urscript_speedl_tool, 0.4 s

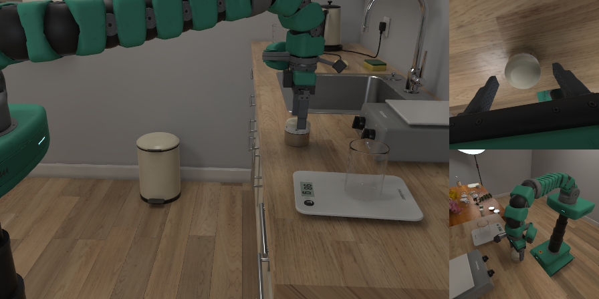R 186 348 1036, 0 100 0, -3 0 -100, 91. Camera 417, 0 39 92, 100 -1 0

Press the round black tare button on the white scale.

speedl(in_tool([-0.019, 0.147, -0.108, -0.01, -0.01, 1.29]), a=5)
rq_move(45)
